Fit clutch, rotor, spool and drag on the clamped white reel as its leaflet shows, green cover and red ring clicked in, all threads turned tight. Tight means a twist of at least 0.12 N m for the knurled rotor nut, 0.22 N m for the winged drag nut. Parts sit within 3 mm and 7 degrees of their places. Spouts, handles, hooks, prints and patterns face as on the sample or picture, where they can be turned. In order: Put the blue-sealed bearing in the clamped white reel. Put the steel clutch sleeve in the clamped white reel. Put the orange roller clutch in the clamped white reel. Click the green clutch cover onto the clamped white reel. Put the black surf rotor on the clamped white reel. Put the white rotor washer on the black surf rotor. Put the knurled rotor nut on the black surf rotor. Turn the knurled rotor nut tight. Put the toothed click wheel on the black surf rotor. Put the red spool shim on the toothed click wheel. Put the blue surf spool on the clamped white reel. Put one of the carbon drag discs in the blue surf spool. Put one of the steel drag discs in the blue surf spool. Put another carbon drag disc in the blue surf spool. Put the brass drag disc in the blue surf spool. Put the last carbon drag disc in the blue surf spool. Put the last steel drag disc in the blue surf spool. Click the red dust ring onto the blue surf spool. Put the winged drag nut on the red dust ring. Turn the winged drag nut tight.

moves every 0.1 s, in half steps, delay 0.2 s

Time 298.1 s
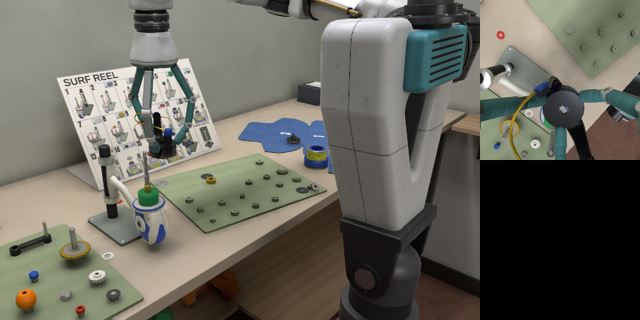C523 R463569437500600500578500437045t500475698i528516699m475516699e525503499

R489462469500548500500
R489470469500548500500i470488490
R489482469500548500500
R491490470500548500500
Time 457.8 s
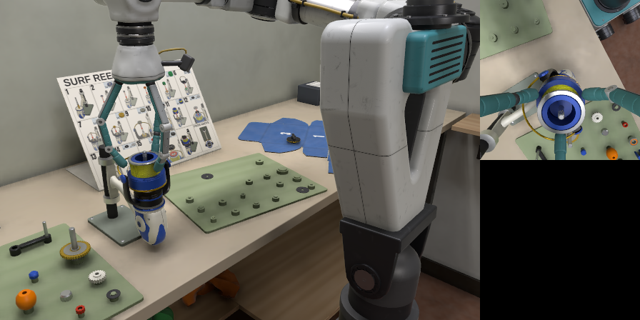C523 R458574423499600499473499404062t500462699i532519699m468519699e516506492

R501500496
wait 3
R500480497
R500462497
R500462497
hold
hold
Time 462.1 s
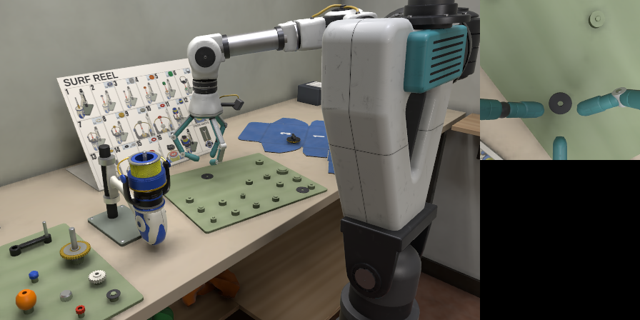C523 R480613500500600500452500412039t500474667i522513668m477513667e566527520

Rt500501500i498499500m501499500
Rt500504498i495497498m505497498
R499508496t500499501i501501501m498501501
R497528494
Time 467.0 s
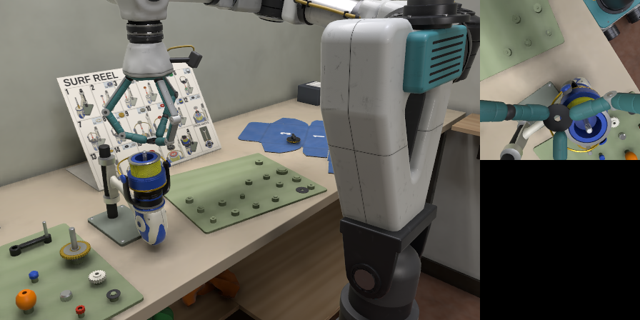C523 R460573430500600501467501406024t500481667i516509667m484509667e521507496

R495514480
hold
hold
hold
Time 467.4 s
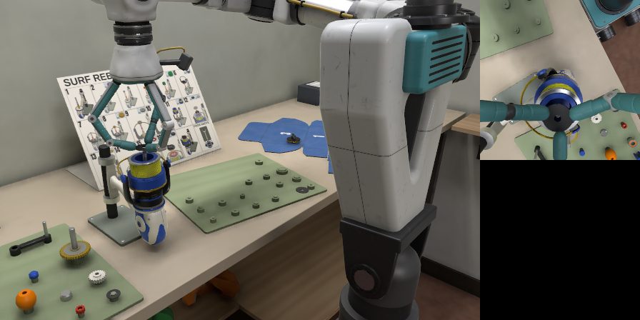C523 R458574422500600500475500403024t500481667i516509667m484509667e515507490

hold
R500506497
R500514497
R500518497
R500514497
R500508497
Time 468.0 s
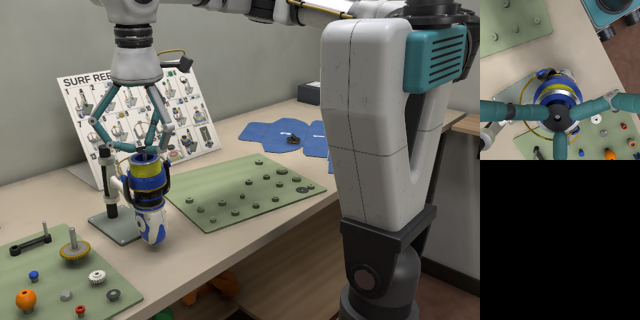C523 R458575422500600500475500403024t500481667i516509667m484509667e515507490

hold
hold
hold
Rt500503498i496499498m503497498
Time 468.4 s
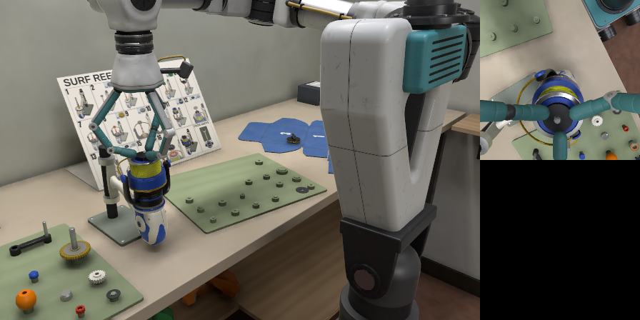C523 R458577422500600500475500403024t500481667i516509667m484509667e514508491

Rt500501499i499499499m501499499
Rt500499500i501500500m499500500
Rt500498500i501501500m499501500
Rt500497500i502501500m498501500
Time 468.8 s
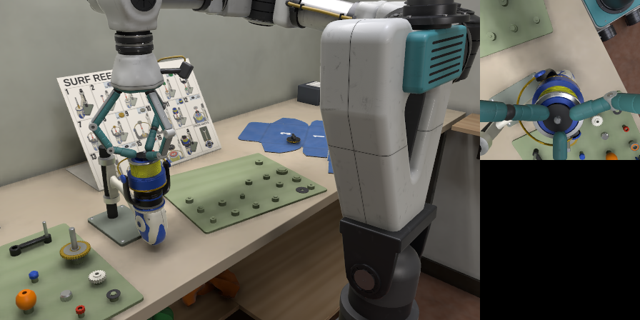C523 R458577422500600500475500403024t500481666i516509667m484509667e514508491

Rt500498501i504502501m496502501
Rt500498501
Rm498501500
Ri501501500
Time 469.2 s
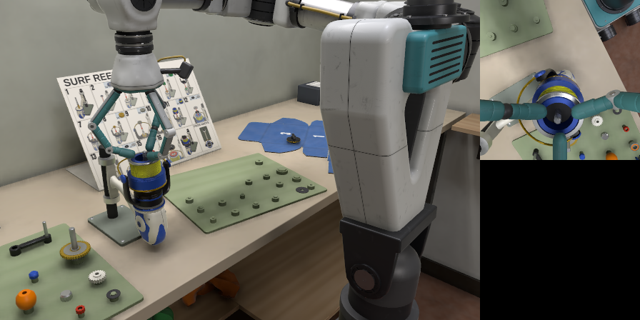C523 R458577422500600500475500403031t500478667i519511667m481511667e514508491

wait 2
R501484504500502500500
R504470516500504500500
R510474551500508500500
R516494585500512500500
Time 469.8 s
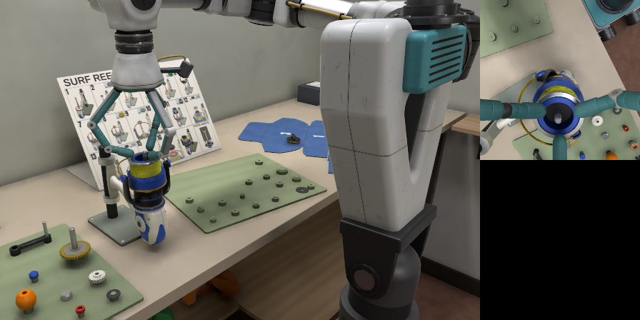C523 R458576423500600500475500403034t500477667i520512667m480511667e515508491

R511520612500514500500
R504540619501514499500
R490556613501512499500
R481568607501510499500
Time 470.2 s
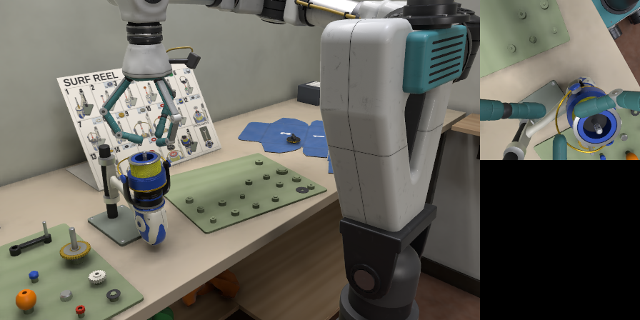C523 R460576437499600500468500405034t500477667i520512667m480511667e522508498

R476572604500508500500
R477574606500508500500
R481572607501508501500
R483572609
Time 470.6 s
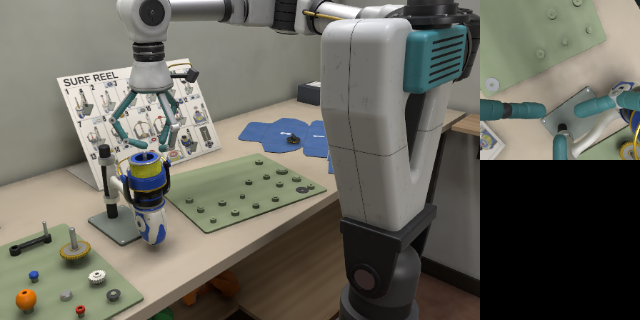C523 R457587456500600500463500407034t500477667i520512667m480511667e530515505

R485570609501506501500
R485570609501506501500
R487566602500508500500
R487562590503508500500
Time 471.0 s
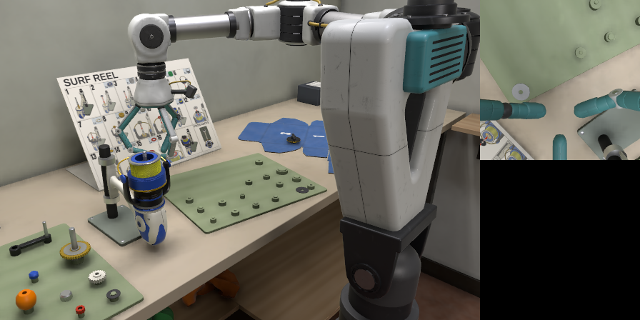C523 R454600475500600500459500409034t500477667i520512667m480511667e535522509

R492554564503512500500
R495544538501514501500e504518501
R498528516
hold
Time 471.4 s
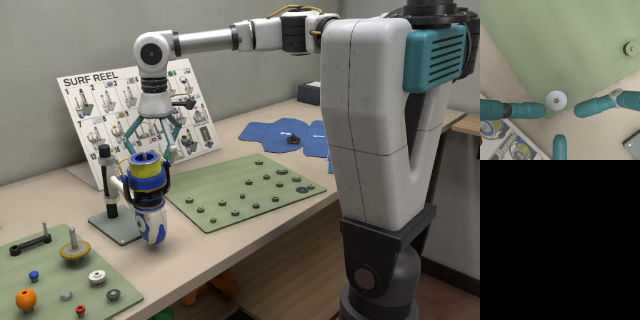C523 R452610489500600500454500411034t500477667i520512667m480511667e538527510

hold
hold
hold
R499518493
R499538490501500499500
